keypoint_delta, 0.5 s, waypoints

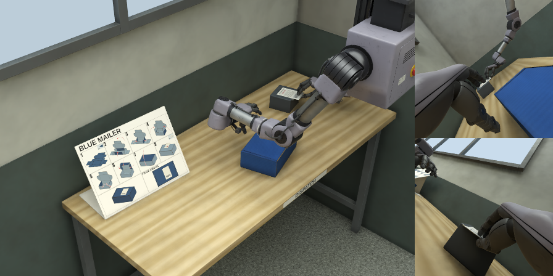R 441 1369 2298, -78 61 13, -60 -79 11, 5, tips 15 34 125, 21 54 126, 5 55 126, -11 51 122, -29 52 110. L 180 1319 1982, 40 81 42, -57 58 -58, 90, tips 15 6 124, 25 -99 125, 5 -99 125, -15 -99 121, -38 -94 107. Base. Camera 1451, -1 58 82, 100 1 0

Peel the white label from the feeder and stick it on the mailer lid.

R500485499496496501502505500t501510497i499492498m500499498r500496499l501497500 L500500500497503497502497502t500501500i500500500m500500500r500501500l500497499 B500500500
